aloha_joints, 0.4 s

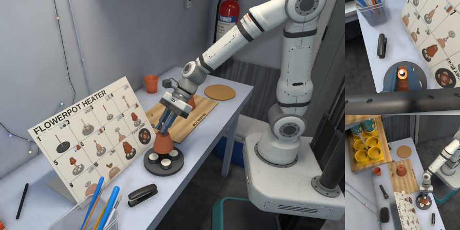R joints 2 3 133 68 33 74, 502 98 969, 45 49 -75, 74 -67 0, 17. Torso joints 410. Camera 366 763 1500, 12 -81 -57, -99 -15 0
[0.035, 0.056, 2.323, 1.187, 0.582, 1.294, 0.15, 0.410]

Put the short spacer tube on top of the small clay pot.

[0.034, 0.071, 2.332, 1.223, 0.572, 1.250, 0.25, 0.410]
